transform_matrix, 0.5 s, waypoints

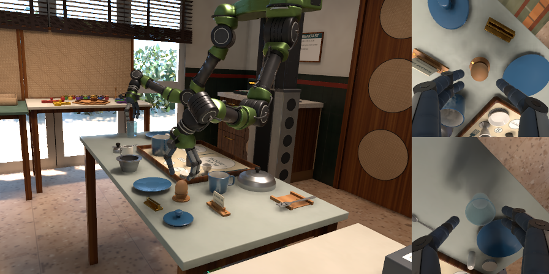R 488 -529 120, -1 0 -100, -70 -71 1, 75, tips 0 -47 145, 12 46 147, -12 46 147. L 610 382 92, 0 0 -100, 50 -86 0, 56, tips 0 37 145, 12 -36 146, -12 -36 146. Base. Camera 1059 1275 448, -50 -84 -23, -86 50 5
right matrix: 0.711 -0.703 -0.007 0.488 -0.703 -0.711 0.000 -0.529 -0.005 0.005 -1.000 0.120; gripper: 0.075; thumb: 0.000 -0.047 0.145; index: 0.012 0.046 0.147; middle: -0.012 0.046 0.147
left matrix: 0.864 0.503 -0.005 0.610 0.503 -0.864 0.000 0.382 -0.004 -0.002 -1.000 0.092; gripper: 0.056; thumb: 0.000 0.037 0.145; index: 0.012 -0.036 0.146; middle: -0.012 -0.036 0.146
base: 0.000 0.000 0.000

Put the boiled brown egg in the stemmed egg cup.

right gripper: 0.076
left matrix: 0.864 0.503 -0.004 0.610 0.503 -0.864 -0.001 0.382 -0.004 -0.001 -1.000 0.048; gripper: 0.057; index: 0.012 -0.037 0.147; middle: -0.012 -0.037 0.147
